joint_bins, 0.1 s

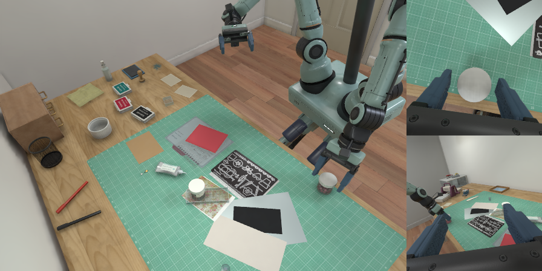R joints 18 -9 -3 119 75 79 54, 309 -156 1046, 42 90 -7, 91 -42 0, 94. L joints -96 19 -125 134 34 15 136, 274 332 808, 41 11 -90, 26 -97 0, 74. Torso joints 191. Camera 774 612 1538, -24 -65 -72, -89 44 -9

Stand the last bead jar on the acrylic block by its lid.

128 128 128 128 128 128 128 255 128 128 128 128 128 128 128 117 128
